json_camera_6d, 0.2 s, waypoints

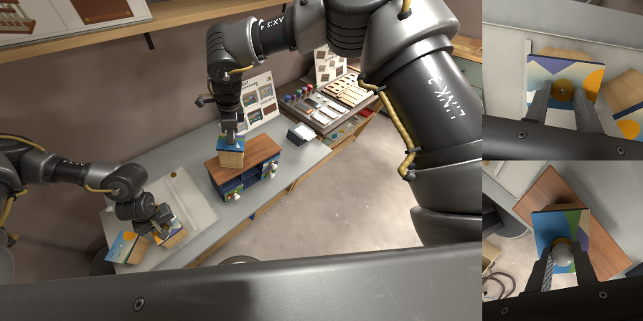R -37 -83 586, 0 59 81, -6 -80 59, 26. L -288 249 626, 0 59 81, -83 46 -33, 31. Base. Camera 795, 0 -59 -81
{"right": {"position": [-0.037, -0.083, 0.586], "rotation": [-0.998, 0.046, -0.036, -0.058, -0.805, 0.591], "gripper": 0.026}, "left": {"position": [-0.288, 0.249, 0.626], "rotation": [0.563, 0.665, -0.491, -0.827, 0.455, -0.331], "gripper": 0.031}, "base": [0.000, 0.000, 0.000]}

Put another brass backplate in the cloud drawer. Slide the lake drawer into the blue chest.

{"right": {"position": [-0.036, -0.083, 0.584], "rotation": [-0.816, 0.467, -0.340, -0.578, -0.662, 0.477], "gripper": 0.000}, "left": {"position": [-0.288, 0.252, 0.629], "rotation": [0.563, 0.666, -0.489, -0.826, 0.456, -0.330], "gripper": 0.000}, "base": [0.000, 0.000, 0.000]}
